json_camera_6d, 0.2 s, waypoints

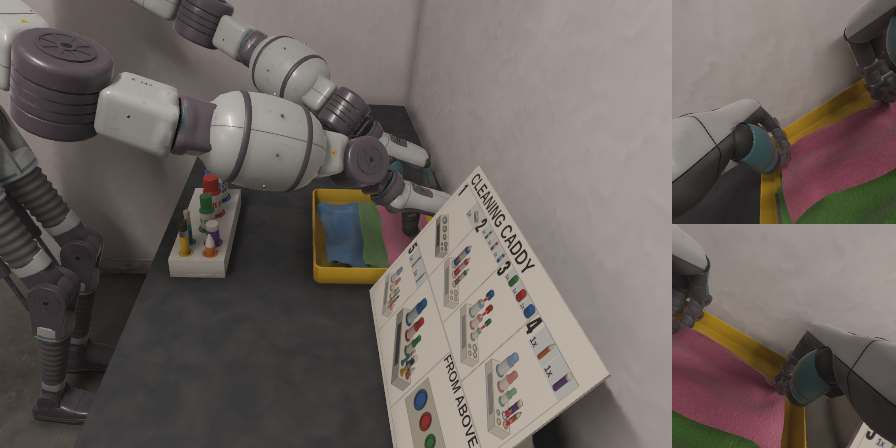R 188 50 983, 18 82 54, 98 -16 -8, 0, tips 21 47 152, 29 60 154, 7 57 152. L 171 -54 1152, 18 83 54, -98 17 7, 0, tips 24 -59 151, 30 -78 153, 5 -66 153. Base. Camera 611, 6 -84 -54
{"right": {"position": [0.188, 0.050, 0.983], "rotation": [-0.020, -0.548, 0.836, 0.984, -0.158, -0.080], "gripper": 0.000, "thumb": [0.021, 0.047, 0.152], "index": [0.029, 0.060, 0.154], "middle": [0.007, 0.057, 0.152]}, "left": {"position": [0.171, -0.054, 1.152], "rotation": [0.032, 0.540, -0.841, -0.984, 0.165, 0.068], "gripper": 0.000, "thumb": [0.024, -0.059, 0.151], "index": [0.030, -0.078, 0.153], "middle": [0.005, -0.066, 0.153]}, "base": [0.000, 0.000, 0.000]}

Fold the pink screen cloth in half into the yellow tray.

{"right": {"position": [0.189, 0.050, 0.984], "rotation": [-0.020, -0.546, 0.838, 0.983, -0.162, -0.082], "gripper": 0.000, "thumb": [0.024, 0.067, 0.145], "index": [0.029, 0.048, 0.149], "middle": [0.006, 0.054, 0.150]}, "left": {"position": [0.172, -0.053, 1.152], "rotation": [0.033, 0.540, -0.841, -0.984, 0.165, 0.068], "gripper": 0.000, "thumb": [0.025, -0.076, 0.142], "index": [0.029, -0.066, 0.150], "middle": [0.006, -0.060, 0.150]}, "base": [0.000, 0.000, 0.000]}
